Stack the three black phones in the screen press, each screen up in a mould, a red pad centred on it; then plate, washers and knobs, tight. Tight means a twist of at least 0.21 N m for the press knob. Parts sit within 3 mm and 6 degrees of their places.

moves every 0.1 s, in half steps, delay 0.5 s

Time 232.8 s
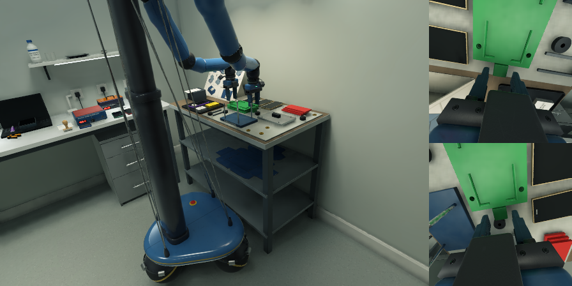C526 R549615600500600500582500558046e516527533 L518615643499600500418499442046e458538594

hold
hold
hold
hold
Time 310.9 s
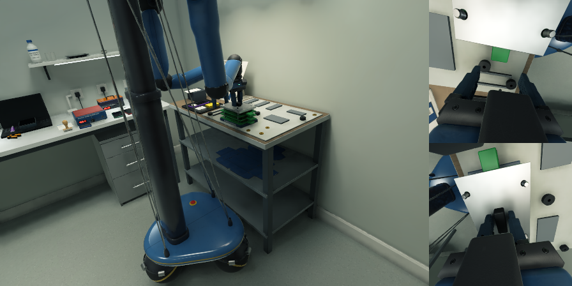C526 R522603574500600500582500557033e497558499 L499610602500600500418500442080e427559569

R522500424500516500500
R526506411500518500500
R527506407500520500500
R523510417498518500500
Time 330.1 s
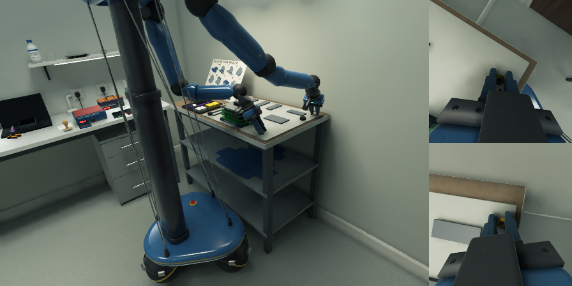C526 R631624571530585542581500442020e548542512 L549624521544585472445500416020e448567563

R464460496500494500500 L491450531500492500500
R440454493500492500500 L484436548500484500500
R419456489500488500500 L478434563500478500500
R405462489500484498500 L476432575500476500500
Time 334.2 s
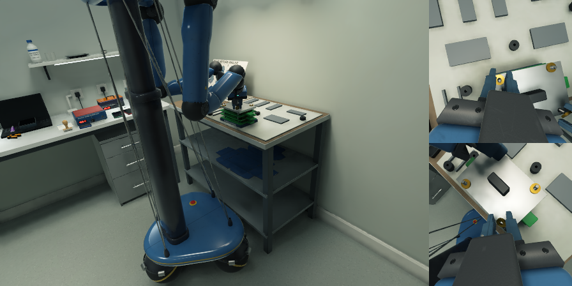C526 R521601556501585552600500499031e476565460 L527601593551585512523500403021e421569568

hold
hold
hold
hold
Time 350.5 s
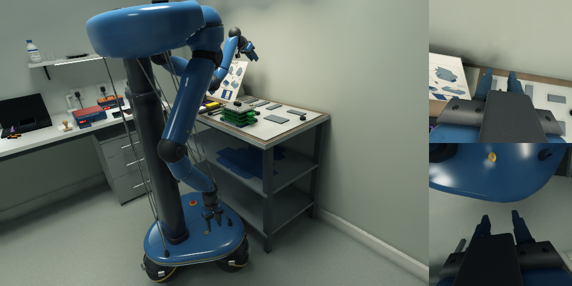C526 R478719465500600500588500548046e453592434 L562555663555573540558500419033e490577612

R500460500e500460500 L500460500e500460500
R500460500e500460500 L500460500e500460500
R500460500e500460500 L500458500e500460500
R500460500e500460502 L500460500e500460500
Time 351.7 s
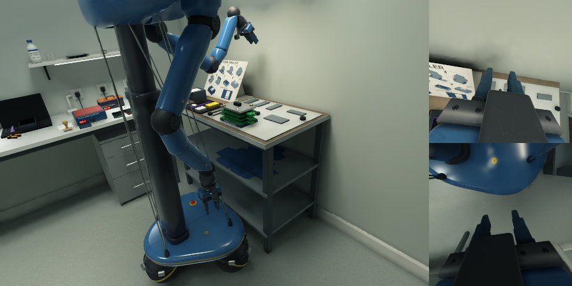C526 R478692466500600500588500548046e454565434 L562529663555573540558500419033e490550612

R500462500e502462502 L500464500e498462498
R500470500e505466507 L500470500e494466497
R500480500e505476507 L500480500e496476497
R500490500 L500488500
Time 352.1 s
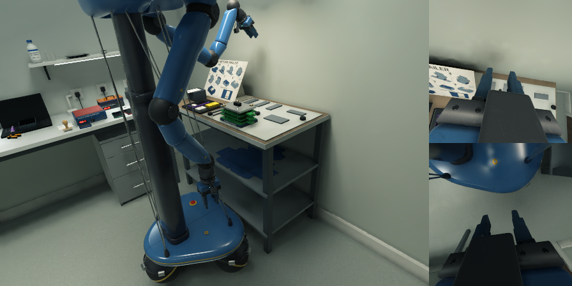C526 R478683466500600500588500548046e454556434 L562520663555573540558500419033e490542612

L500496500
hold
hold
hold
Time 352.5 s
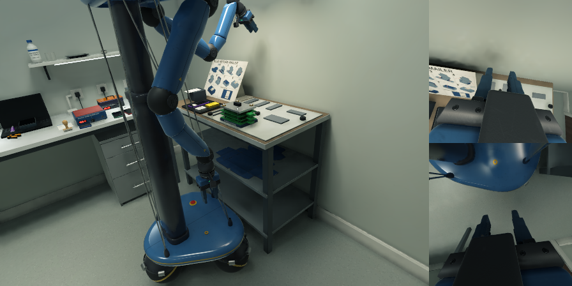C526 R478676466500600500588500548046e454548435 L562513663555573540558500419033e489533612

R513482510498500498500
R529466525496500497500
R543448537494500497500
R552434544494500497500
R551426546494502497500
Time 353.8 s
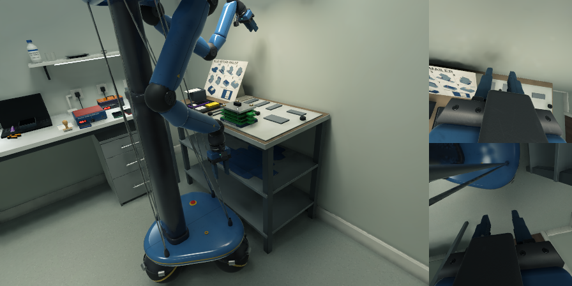C526 R494652480503600494589500546046e454545433 L562512663555573540558500419033e489532612

R538430569512520504500
R542436571513520506500
R547442574516520504500
R553450577518518503500
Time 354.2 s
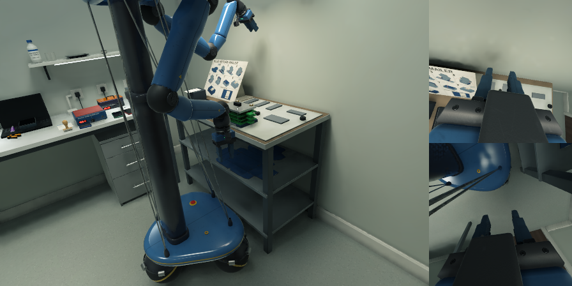C526 R501636489502600494592500538046e454546435 L562512663555573540558500419033e489532612

R559462578518520503500
R567472575518520503500
R576482571518520503500
R583488566518518501500
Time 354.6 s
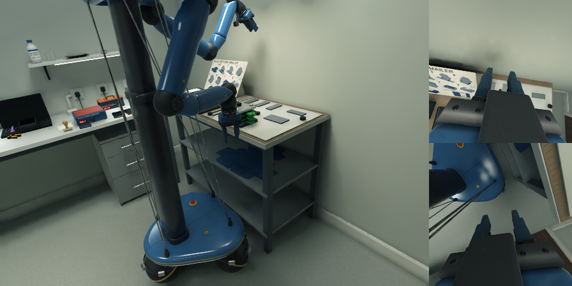C526 R509621504499600502597500524046e457553444 L562512663555573540558500419033e489532612

R588488560518518499500
R591488553516518499500
R594488547514518498500
R595488541514516498500
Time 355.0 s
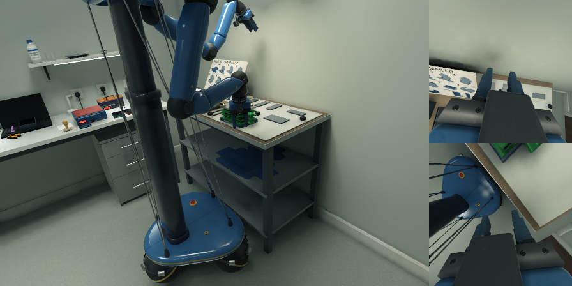C526 R523612521499599515600500509046e465562458 L562512663555573540558500419033e489532612

R597488537514516498500
R600488536514516498500
R598490533513514496500
R598496531511512496500
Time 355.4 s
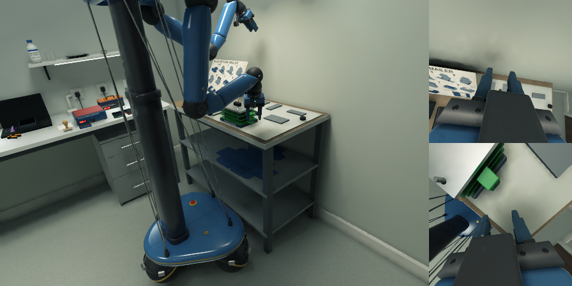C526 R542609534501596528600500495046e477567472 L562512663555573540558500419033e489532612

R599504530510512498500
R599512526510512498500
R598520523509512495500
R596528523509510495500
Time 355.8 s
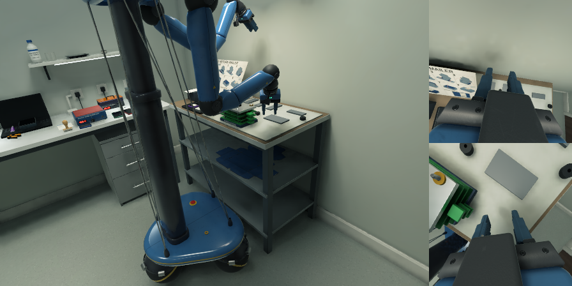C526 R564607543506592538598501483046e492569482 L562512663555573540558500419033e489532612

R590532522507510497500
R576528518505508497500
R553522512505506497500
R529514509
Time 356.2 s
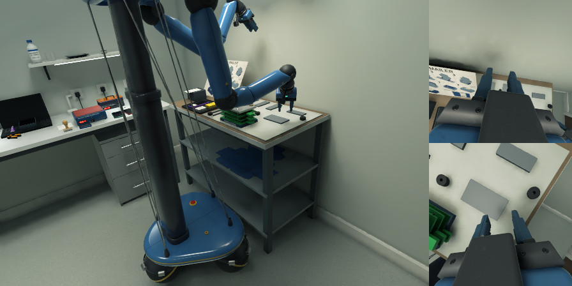C526 R586608549511589545596501474046e507567490 L562512663555573540558500419033e489532612

R512506504
hold
hold
hold
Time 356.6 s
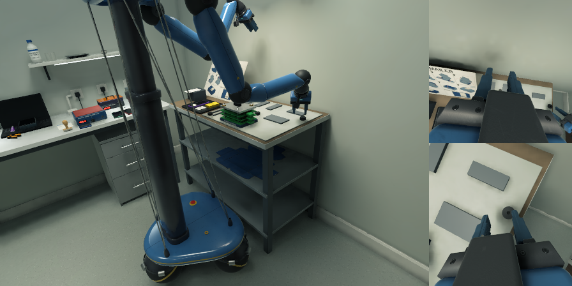C526 R605614554517586548594500467046e522563495 L562512663555573540558500419033e489532612

R496514501
R494526501
R496532501
R498528500
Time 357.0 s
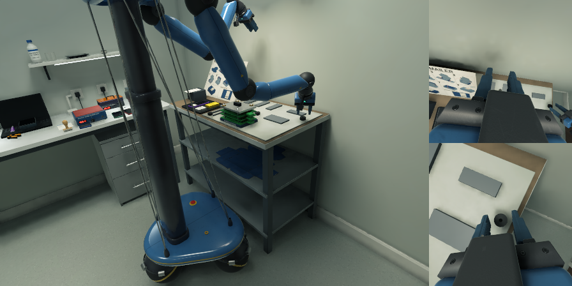C526 R610616555518585549594500466046e525561496 L562512663555573540558500419033e489532612

R498516500
hold
hold
R500498500500500500474
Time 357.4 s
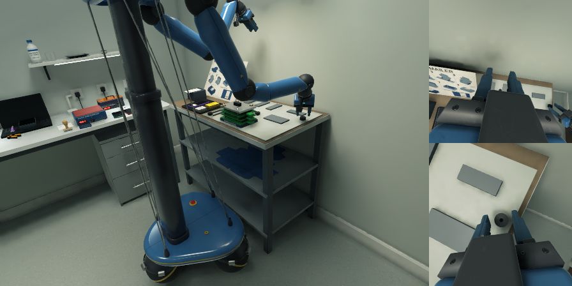C526 R609619555518585549594500466046e525561496 L562512663555573540558500419033e489532612

hold
hold
hold
hold
hold
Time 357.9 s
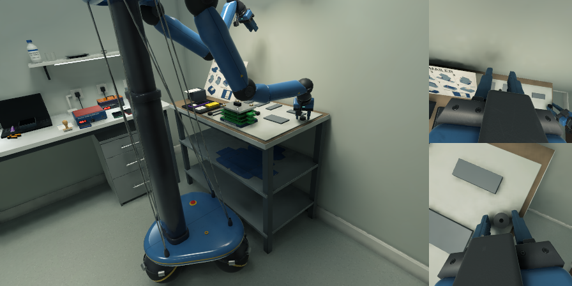C526 R609623555518585549594500466046e525561496 L562512663555573540558500419033e489532612

hold
hold
R500476500
R496452499
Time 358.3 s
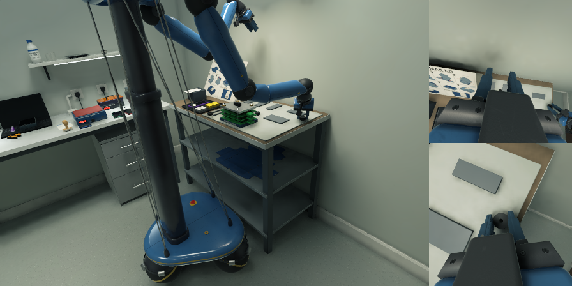C526 R609623555518585549594500466030e525561496 L562512663555573540558500419033e489532612

R484444496498498500500
R467444493498496502500
R437452486495494503500
R414464481493492503500
R401474474491490503500
R397482472491488503500
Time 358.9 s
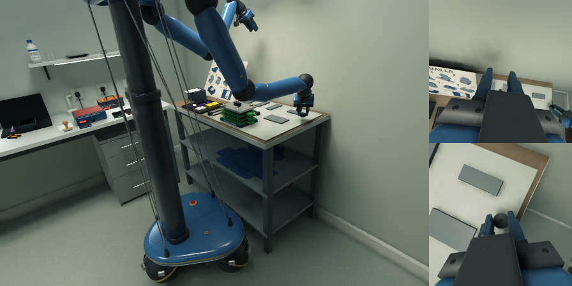C526 R609618555518585549594500466030e524562496 L562512663555573540558500419033e489532612

R397490470491488503500
R398496468489488504500
R398504468489486504500
R398510466487486504500
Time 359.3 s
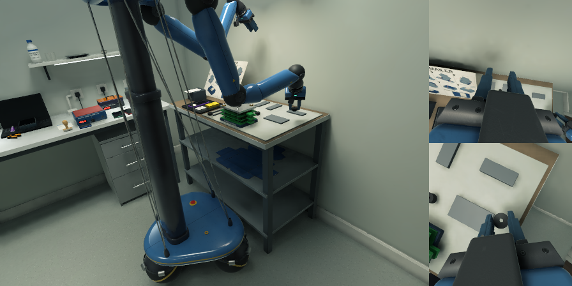C526 R593607552515588546595499470030e514565493 L562512663555573540558500419033e489532612

R398512466488484502500
R398512464488484502500
R399512460486484502500
R402512454484482501500
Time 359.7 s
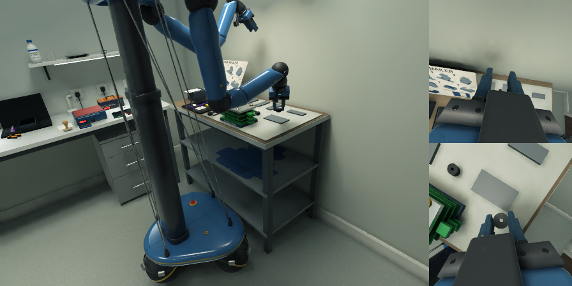C526 R571604545509591540598499479030e498569486 L562512663555573540558500419033e489532612

R407512449484482501500
R412512444484482501500
R415512434484480501500
R420514429482480499500
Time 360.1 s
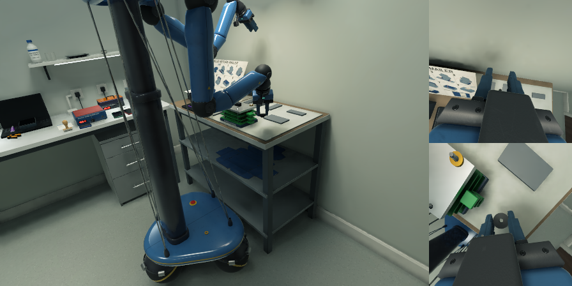C526 R549607537504595532600499490030e483568477 L562512663555573540558500419033e489532612

R429524426482482499500
R437536423482482499500
R447548423482482497500
R453558424483482495500
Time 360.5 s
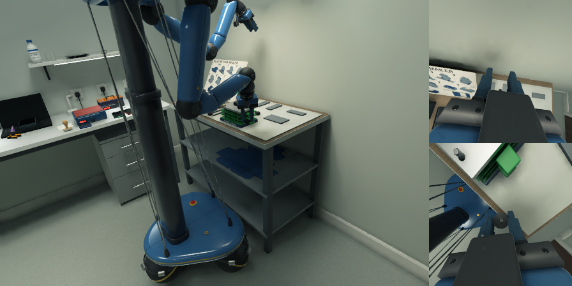C526 R528610526500598520600499504030e470564464 L562512663555573540558500419033e489532612

R459564427484482496500
R462568429486482496500
R463572436490482496500
R465576442494482499500
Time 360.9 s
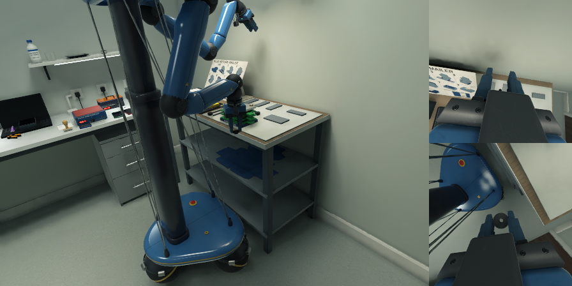C526 R513616509499600506598500519030e459557450 L562512663555573540558500419033e489532612

R466580446496484499500
R465582450498486498500
R466576456500490498500
R468568461502494500500e503498496
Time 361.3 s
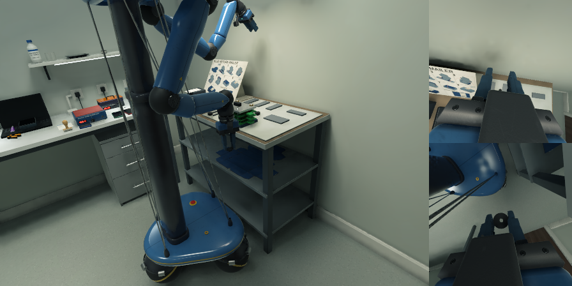C526 R504631494502600495595500532030e455549438 L562512663555573540558500419033e489532612

R461568462502496502500e468500525
R454572460504498503500
R450572460506500503500
R448568457508500503500
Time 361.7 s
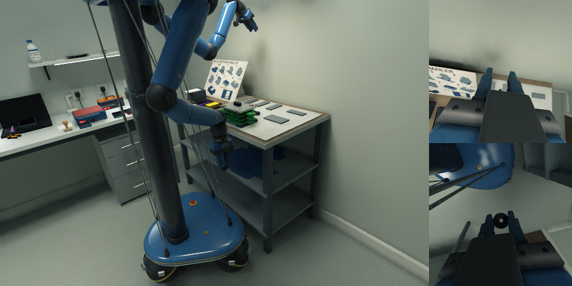C526 R496649482504600493590500543030e454545434 L562512663555573540558500419033e489532612

R455556463506500503500
R466538472504500503500
R480520485
R491506493502500500500
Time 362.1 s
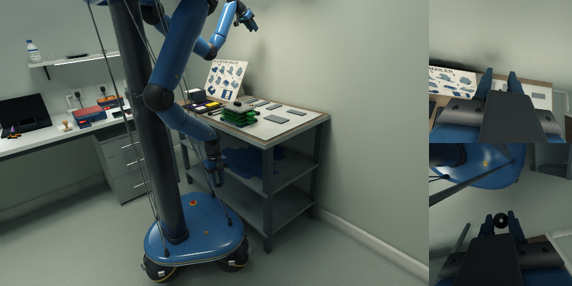C526 R487665473502600495589500545030e451545436 L562512663555573540558500419033e489532612

hold
hold
hold
hold
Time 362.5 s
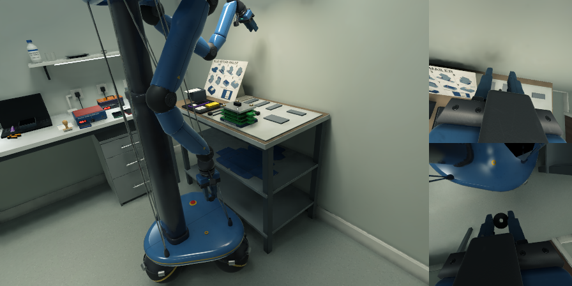C526 R478676466500600499589500545030e453547437 L562512663555573540558500419033e489532612

R500500500
R500504500 L498504500
R500512500e500514500 L500512500e500514500
R500522502e498524498 L500522500e502524500
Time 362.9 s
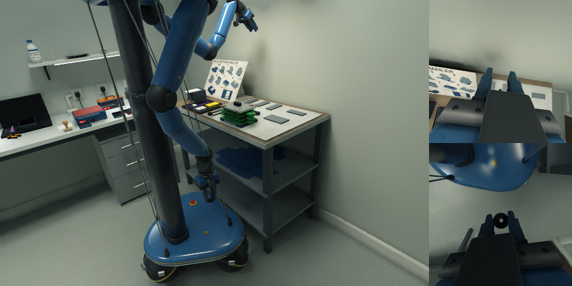C526 R478676466500600500589500545030e453547436 L562512663555573540558500419033e489532612

R500530502e498532498 L500530500e502532500
R500536500e500538500 L500536500e500538500
R500546500e504544503 L500546500e498544498
R500550500e505548505 L500550500e496548497
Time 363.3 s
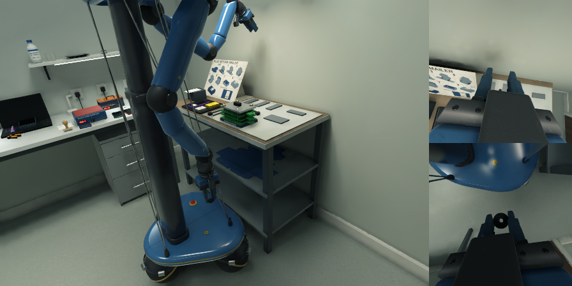C526 R478677466500600500589500545030e454547436 L562513663555573540558500419033e489532612

R500546500e504546503 L500548500e498546498
R500542500e500542500 L500542500e500542500
R500542500e502544502 L500542500e500542500
R500540500e500540500 L500540500e500540500
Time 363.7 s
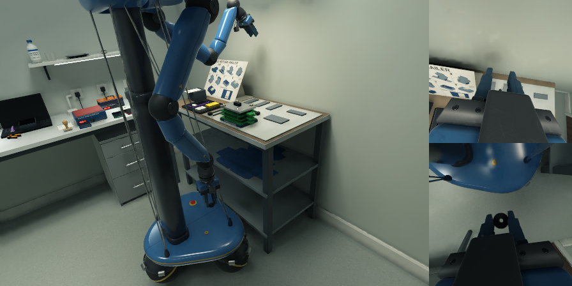C526 R478684466500600500589500545030e453554436 L562521663555573540558500419033e489539612

R500540500e500540500 L498540500e500540500
R500538500e500540498 L498538500e500540500
R500540500e500540500 L500540500e500540500
R500538500e500540500 L500538500e500540500
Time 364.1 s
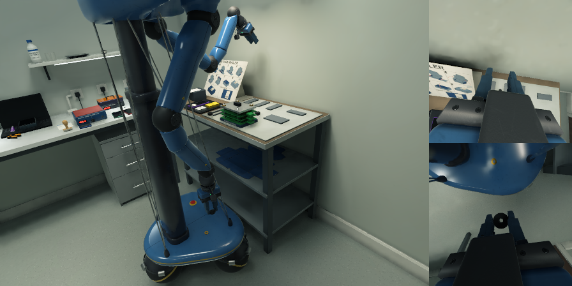C526 R478695466500600500589500545030e454564437 L562531663555573540558500419033e488549611

R500536500e498538498 L500538500e502538500
R500540500e500540500 L500540500e500540500
R500540500e500540500 L500538500e500540500
R500540500e500540500 L500540500e500540500
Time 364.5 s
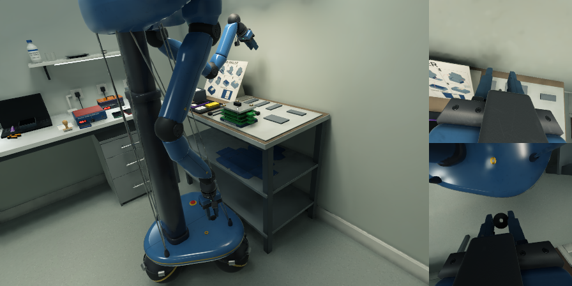C526 R478704466500600500589500545030e454573437 L562540663555573540558500419033e488558611

R498538500e498540498 L500538500e500540500
R500538500e498540500 L500538500e500540500
R500538500e500540500 L500538500e500540500
R500540500e502540500 L500540500e500540500
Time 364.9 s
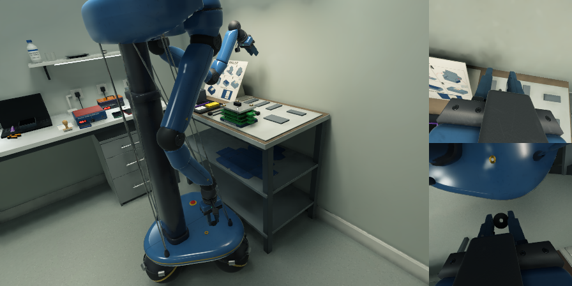C526 R478713466500600500589500545030e454582437 L562549663555573540558500419033e488567611

R500540500e502542500 L500542500e500540500
R500540500e500542500 L500542500e500542500
R500540500e500542500 L498540500e500542500
R500540500e500540500 L498538500e500540500
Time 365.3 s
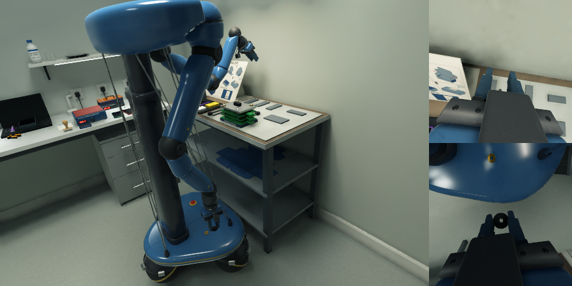C526 R478721466500600500589500545030e454591437 L562558663555573540558500419033e488576611

R500538500e500540500 L500538500e500538500
R500534500e498538498 L500534500e502536500
R500528500e495534493 L500528500e506532503
R500520500e495524493 L500518500e506524503
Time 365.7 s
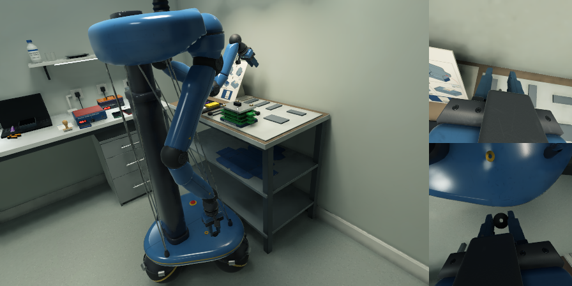C526 R478730466500600500589500545030e454600437 L562567663555573540558500419033e488585611

L500508500
hold
hold
hold
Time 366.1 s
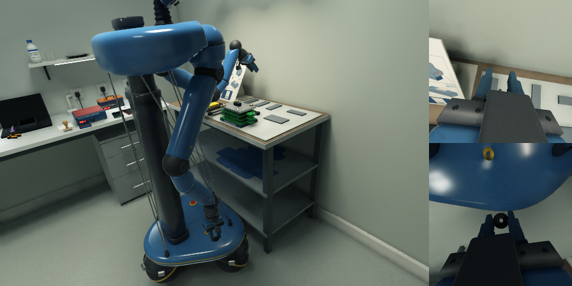C526 R478739466500600500589500545030e454608437 L562575663555573540558500419033e488593611

L500502500
hold
R495506509504500503500
R488512524511498506500
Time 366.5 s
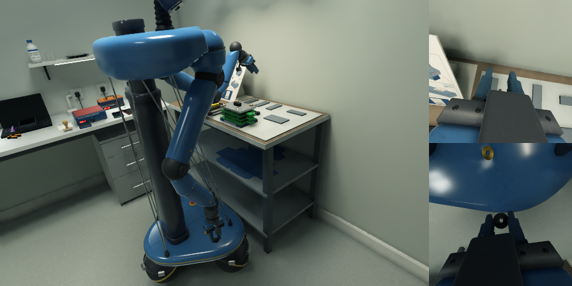C526 R478740466500600500589500545030e453611436 L562576663555573540558500419033e489596612

R482518540521496511500
R474522553528496516500
R468522560532496517500
R468520562534496517500
R466516560531496519500
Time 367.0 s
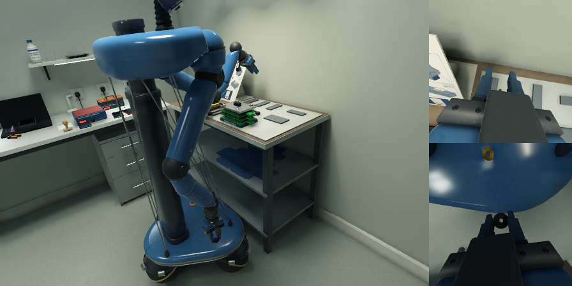C526 R477741466499600501589500545030e453612437 L562577663555573540558500419033e489596612

R464512559531496519500
R463508557531496519500
R465506553531496519500
R471504544528496516500
